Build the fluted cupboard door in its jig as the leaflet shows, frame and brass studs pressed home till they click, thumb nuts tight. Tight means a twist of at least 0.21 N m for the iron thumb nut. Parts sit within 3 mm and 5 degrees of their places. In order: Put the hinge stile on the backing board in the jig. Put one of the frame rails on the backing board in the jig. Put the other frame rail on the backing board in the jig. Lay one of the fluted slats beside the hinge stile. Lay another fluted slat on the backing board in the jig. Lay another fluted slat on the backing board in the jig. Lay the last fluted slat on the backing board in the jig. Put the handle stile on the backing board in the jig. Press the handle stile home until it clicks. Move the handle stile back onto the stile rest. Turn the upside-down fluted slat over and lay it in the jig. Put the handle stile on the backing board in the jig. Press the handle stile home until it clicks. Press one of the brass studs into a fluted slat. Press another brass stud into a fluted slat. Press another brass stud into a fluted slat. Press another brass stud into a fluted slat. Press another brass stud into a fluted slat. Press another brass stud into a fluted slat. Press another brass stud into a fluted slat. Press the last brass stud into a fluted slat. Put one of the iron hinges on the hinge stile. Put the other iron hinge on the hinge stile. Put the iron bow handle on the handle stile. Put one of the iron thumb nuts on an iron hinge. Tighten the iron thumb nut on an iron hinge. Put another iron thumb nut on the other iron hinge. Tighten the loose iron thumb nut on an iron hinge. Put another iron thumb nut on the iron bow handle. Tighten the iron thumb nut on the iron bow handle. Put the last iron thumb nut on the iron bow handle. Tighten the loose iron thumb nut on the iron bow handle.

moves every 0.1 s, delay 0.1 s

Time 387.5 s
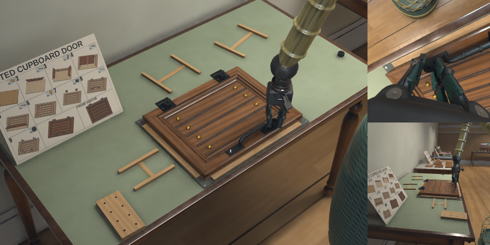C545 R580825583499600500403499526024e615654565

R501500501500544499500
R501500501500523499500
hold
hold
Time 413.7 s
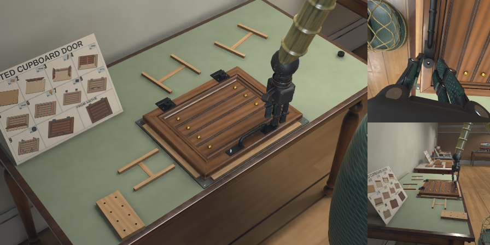C545 R582818586500600501449499586042e618649560

R535493550500469500500e551499545
R538498554500465500500
R539499554500464499500
R540500554500464499500
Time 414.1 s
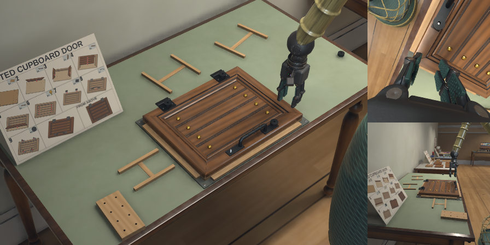C545 R599816608499600500413499550042e643650580

R539500554500465499500e564516541
R539501554501465499500e568519538
R539500554501464500500e570523535
R538500554501464500500e569526530
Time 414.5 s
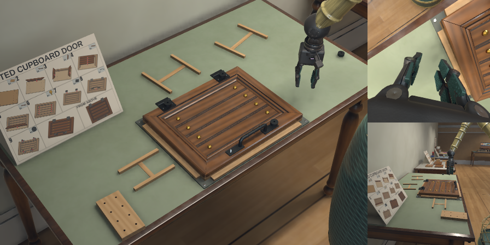C545 R616816632499600500400499499042e674659598

R539500555501464499500e568530526
R539500554501465499500
R538500554501465500500
R538500554501464500500e556538515
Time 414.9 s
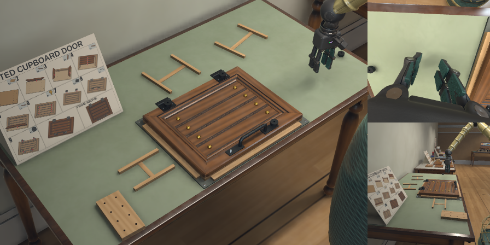C545 R633816656499600500415499447042e703673607

R538499554501464499500e551539512
R539500555501464499500e543538510
R537501553501465500500e535537509
R536503551501467500500e527536509
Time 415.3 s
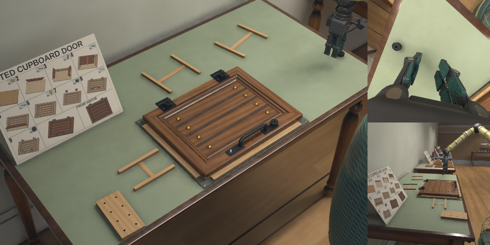C545 R651817679499600500454499411042e724691612

R531507544501471500500e518531508
R524512535501476499500e509526508
R514514523501485499500
R506514511501493500500
